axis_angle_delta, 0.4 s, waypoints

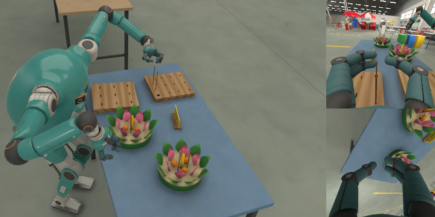R 462 -402 1012, 27 30 -91, 22 90 37, 17, tips 0 -18 146, 12 16 146, -12 17 146. L 446 381 967, 47 -88 -3, -88 -47 3, 16, tips 0 17 130, 12 -16 131, -12 -16 131. Base. Camera 783 -1255 2024, -12 75 -65, 97 22 8

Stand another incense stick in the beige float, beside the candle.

right position: 0.0 0.0 0.0; rotation: -0.27 0.96 0.03 0.1; gripper: 1.7; thumb: 0.0 0.1 0.0; index: 0.0 0.0 0.0; middle: 0.0 0.0 0.0
left position: 0.1 1.4 -1.0; rotation: -0.43 -0.39 0.81 3.6; gripper: 1.6; index: 0.0 0.0 0.0; middle: 0.0 0.1 0.0
base: 0.0 0.0 0.0
